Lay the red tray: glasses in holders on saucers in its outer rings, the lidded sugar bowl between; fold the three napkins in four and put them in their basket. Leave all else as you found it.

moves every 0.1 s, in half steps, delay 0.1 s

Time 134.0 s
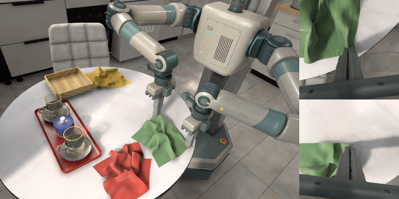C541 R527662412500600500573500569002e477582480 L560670377500600500572500569002e639604345

L499504503500500500495
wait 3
L502502503
hold
L502504503
hold
hold
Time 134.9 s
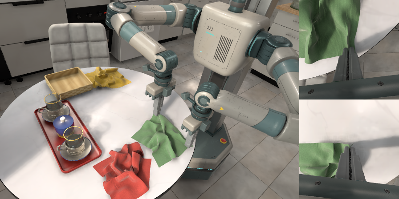C541 R527662412500600500573500569002e477582480 L560670377500600500572500569002e639604345

R500488504 L502492503
R498478508 L500480504
R497460511 L499460507
R494448515 L499442507
R494436517 L500428509
R493430520 L499422510502500499500
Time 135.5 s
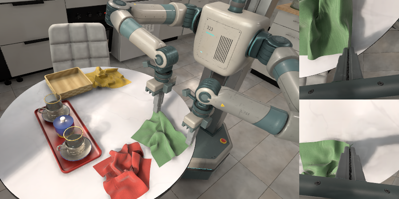C541 R527657413500600500573500569002e477578481 L560665378500600500572500569002e638602345

R493426525 L498418513
R493426529 L497416515
R490430535 L498418522
R490432540 L495420528
R491432542e493456536 L495424535
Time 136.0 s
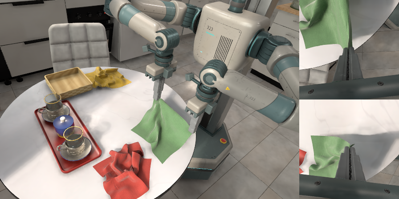C541 R525643418500600499573500568002e475570487 L560649380500600500572500569002e636594345

R491432544 L494424538
R491432544 L495424540e470442508
R491432544 L493424541e475424509
R490432543 L493424541e473422513
R489434545 L492426543e471434514
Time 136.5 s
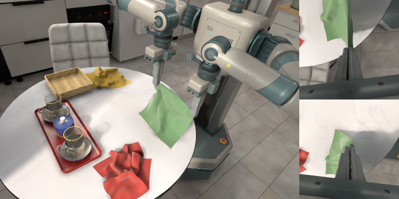C541 R523629427500600499573500569002e473561496 L559633388500600500572500569002e630583346

R485442547 L491430544
R478450551503498501500 L485436547e462442519
R471458555 L477446552e458436524
R466464561 L469456559e450438529
R462470563 L465464564
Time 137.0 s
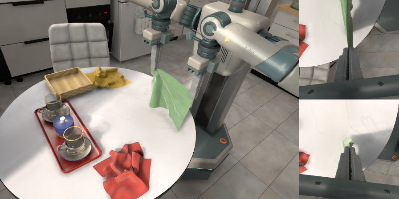C541 R519617436500600500572500569002e471555506 L556619397500600500572500569002e623569350

R460472564 L461470566
R460474564 L460472567
R460474564 L458472568
R464476562 L460474564
R467478555 L465476559
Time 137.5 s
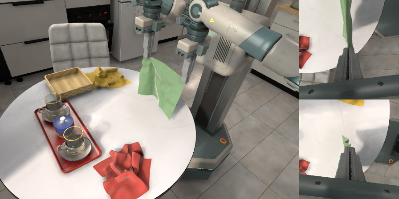C541 R511611449500600500572500569002e467555521 L547612410500600500572499569002e610560356

R475482544 L472480548
R482484533 L480484537
R490490519 L489490522
hold
hold
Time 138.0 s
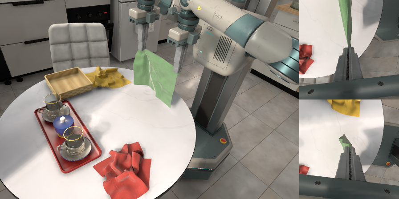C541 R505608458500600500572500569002e466555531 L541608420501600500572500569002e601556362

hold
R503498501
hold
hold
R504498500 L503498498
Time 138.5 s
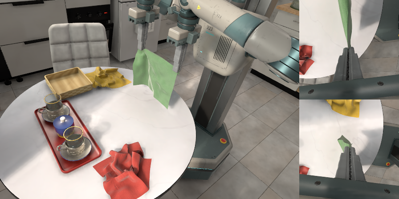C541 R505608458500600500572500569002e466555531 L541608420500600500572500569002e601556362

hold
hold
hold
hold
hold
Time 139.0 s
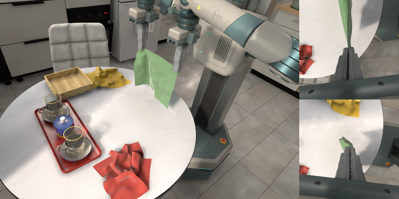C541 R505608458500600500572500569002e466555531 L541608420500600500572500569002e601556362

hold
hold
hold
hold
hold
